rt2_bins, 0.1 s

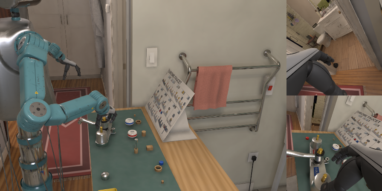R 296 -298 125, -10 32 -94, 95 31 0, 66, tips 15 7 124, 24 87 125, 6 89 125. L 371 335 162, 0 0 -100, -98 -20 0, 96, tips 15 12 123, 21 -106 124, 4 -106 125. Base. Camera -210 -1383 780, 52 76 -39, 83 -55 2

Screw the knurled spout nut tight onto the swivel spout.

0 120 111 125 122 126 141 116 128 128 128 128 128 128 128 128 128 128 128 128 128 128 128 0 128 128 128 128 128 128 128 128 128 128 128 128
